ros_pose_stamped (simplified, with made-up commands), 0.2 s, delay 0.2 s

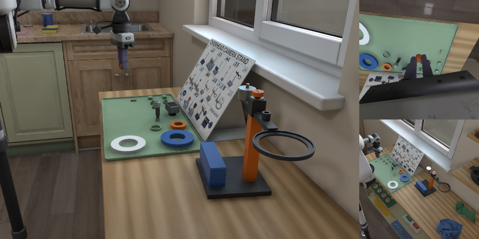R 483 439 194, 0 1 -100, -48 88 0, 15. Base. Camera 630 -788 492, 5 92 -39, 100 -5 1
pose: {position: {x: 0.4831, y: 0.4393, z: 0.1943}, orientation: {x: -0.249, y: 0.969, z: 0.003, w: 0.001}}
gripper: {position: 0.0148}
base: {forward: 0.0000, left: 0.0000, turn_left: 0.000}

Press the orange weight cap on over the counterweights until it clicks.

pose: {position: {x: 0.5431, y: 0.3626, z: 0.2235}, orientation: {x: -0.347, y: 0.938, z: 0.000, w: -0.002}}
gripper: {position: 0.0003}
base: {forward: -0.0002, left: 0.0002, turn_left: 0.000}
